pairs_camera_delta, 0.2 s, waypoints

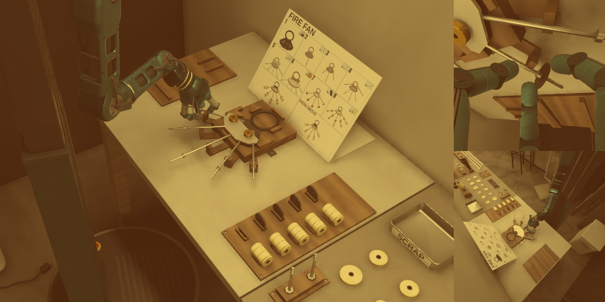R -74 -131 1856, 18 39 90, -93 -24 29, 29, tips 0 -22 152, 29 17 153, -12 7 152. Base. Camera 1324, 1 -70 -71

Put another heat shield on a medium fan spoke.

position x=+12 y=+15 z=-23 rotation rx=-0.1 ry=+2.4 rz=+7.1 grip=-1 thumb thumb_x=+0 thumb_y=+0 thumb_z=+1 index index_x=+0 index_y=+0 index_z=+0 middle middle_x=+0 middle_y=+0 middle_z=+0 | base forward=+0 left=+0 turn_left=+0.0
